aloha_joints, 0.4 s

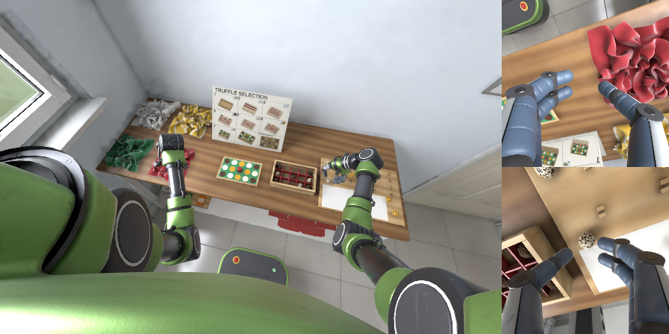R joints 14 21 69 40 -89 92, 598 -277 865, 0 0 -100, -28 -96 0, 31, tips 0 -25 145, 12 24 146, -12 24 147. L joints 26 1 108 -26 -78 -140, 452 451 942, 0 0 -100, 39 92 0, 32, tips 0 25 145, 12 -24 146, -12 -24 147. Torso joints 720. Base. Camera 98 16 1709, 48 11 -87, 23 -97 0
[0.448, 0.017, 1.893, -0.449, -1.368, -2.448, 0.25, 0.000, 0.025, 0.145, 0.012, -0.024, 0.146, -0.012, -0.024, 0.147, 0.246, 0.363, 1.213, 0.702, -1.548, 1.605, 0.25, 0.000, -0.025, 0.145, 0.012, 0.024, 0.146, -0.012, 0.024, 0.147, 0.720, 0.000, 0.000, 0.000]

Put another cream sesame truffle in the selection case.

[0.448, 0.018, 1.893, -0.449, -1.369, -2.447, 0.25, 0.000, 0.025, 0.145, 0.012, -0.023, 0.146, -0.012, -0.024, 0.147, 0.246, 0.375, 1.138, 0.704, -1.498, 1.566, 0.25, 0.000, -0.024, 0.146, 0.012, 0.023, 0.147, -0.012, 0.024, 0.147, 0.720, 0.000, 0.000, 0.000]
